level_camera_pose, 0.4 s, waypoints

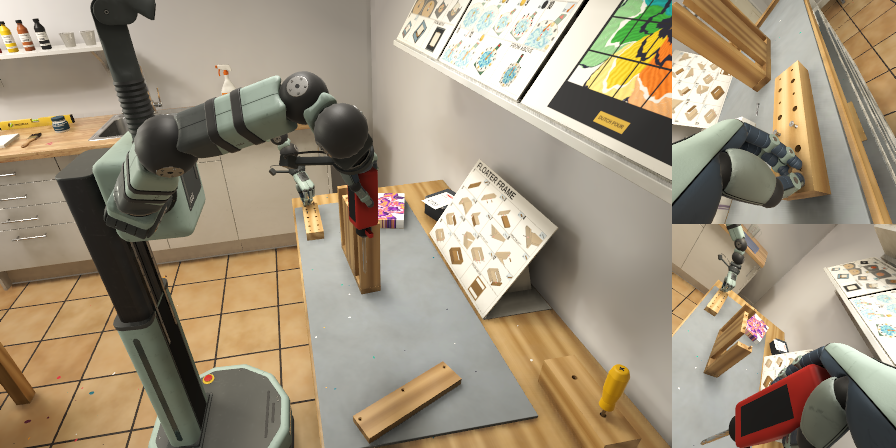R 12 343 646, 3 99 14, 26 -15 95, 25, tips -17 18 97, 17 51 103, 6 61 105, -12 60 102. L -166 762 1400, 0 100 -1, -61 0 79, 0, tips 13 -32 103, 20 -46 105, 5 -44 104, -8 -34 50. Base. Camera 816, -3 53 85, 100 7 0
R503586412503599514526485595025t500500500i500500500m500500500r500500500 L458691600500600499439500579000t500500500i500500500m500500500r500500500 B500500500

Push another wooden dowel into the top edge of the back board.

R503585412503599515526485595010t524546482i500479489m499485494r502490497 L458689600t500496499i500502499m500501500r500499499
